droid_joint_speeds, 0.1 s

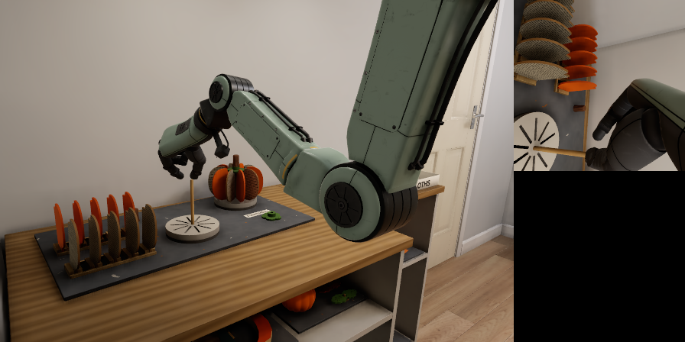R joints -1 6 112 9 -67 -62, 654 21 172, 47 -39 -79, 64 77 1, 4, tips 19 39 148, 21 73 150, 8 52 89, -13 48 79. Torso joints 729. Base. Camera -109 386 386, 77 -59 -24, -60 -80 2

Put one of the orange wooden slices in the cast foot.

[-0.21, 0.02, 0.12, 0.32, -0.13, -0.05, 0.97, 0.000, 0.000, 0.000, 0.000, 0.000, 0.000, 0.000, 0.000, 0.000, 0.000, 0.000, 0.000, 0.000, 0.000, 0.000, 0.00]
